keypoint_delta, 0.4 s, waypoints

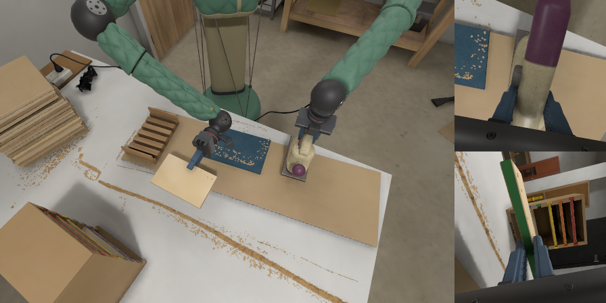R -147 728 353, -48 9 -87, -3 -100 -8, 11. L 256 685 438, 0 100 0, 94 0 -35, 34. Base. Camera 1669, -3 87 49, 100 3 0

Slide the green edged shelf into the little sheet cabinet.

R420493412490467501492490506 L500493500491500503510500496 B500500500
